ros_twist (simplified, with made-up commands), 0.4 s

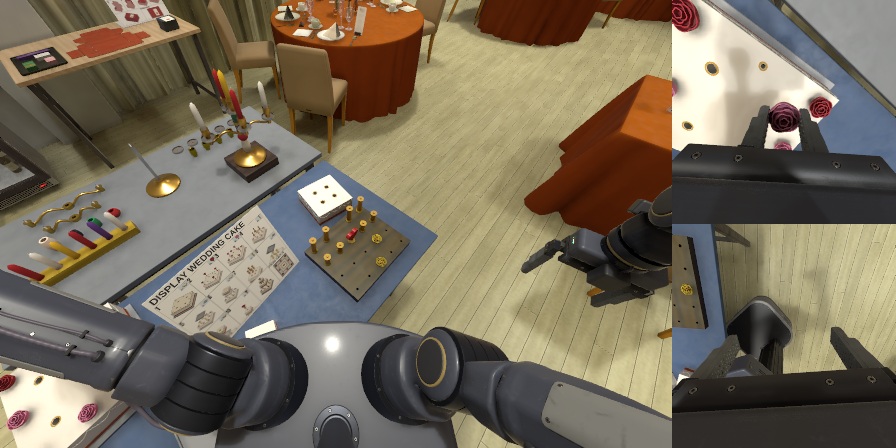R 198 -436 381, 0 0 -100, -57 -82 0, 110. L 188 726 153, 0 0 -100, 98 -22 0, 34. Base. Head -1 56. Camera 42 0 829, 56 -2 -83, -3 -100 0

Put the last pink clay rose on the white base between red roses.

right_twist: {linear: {x: 0.000, y: 0.001, z: 0.000}, angular: {x: 0.00, y: 0.00, z: 0.00}}
right_gripper: {position: 0.110}
left_twist: {linear: {x: -0.056, y: 0.095, z: -0.050}, angular: {x: 0.00, y: 0.00, z: 0.04}}
left_gripper: {position: 0.029}
cmd_vel: {linear: {x: 0.000, y: 0.000}, angular: {z: 0.000}}
head: {pan: 0.00, tilt: 0.00}
